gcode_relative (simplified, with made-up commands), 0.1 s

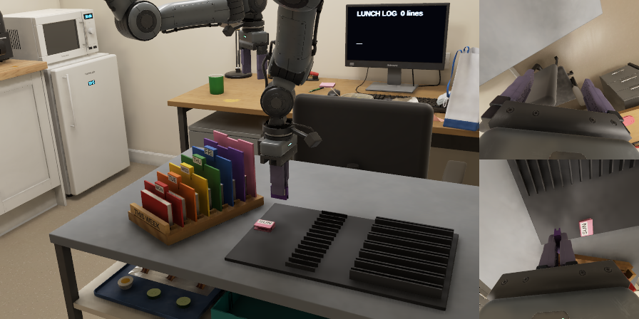R 388 -109 921, 0 0 -100, -80 -60 0, 11. L 555 350 1087, 0 0 -100, 0 100 0, 94. Base. Camera -128 -1056 1410, 38 85 -36, 91 -42 -4

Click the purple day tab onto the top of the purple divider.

T1 G91 G1 X-7.7 Y8.0 Z19.7 A0.1 B-0.1 C-2.0 S0.0
